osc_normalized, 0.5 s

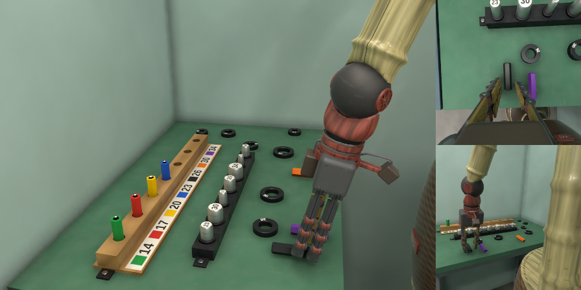R 424 203 835, 21 1 -98, 0 -100 -1, 35. Camera 419 789 1268, 24 -88 -40, -97 -25 -3

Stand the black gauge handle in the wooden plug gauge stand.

[0.010, 0.002, -0.056, 0.000, 0.000, 0.000, 0.78]
